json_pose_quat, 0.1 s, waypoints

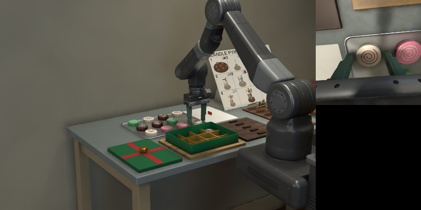R 663 -6 28, 0 -1 -100, -12 99 -1, 62. Base. Camera -1036 982 685, 87 -41 -29, -43 -90 -1
{"arm": {"position": [0.663, -0.006, 0.028], "rotation": [0.001, 0.062, -0.998, 0.003], "gripper": 0.062}, "base": [0.000, 0.000, 0.000]}

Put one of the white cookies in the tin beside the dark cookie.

{"arm": {"gripper": 0.059}, "base": [-0.001, 0.000, 0.000]}
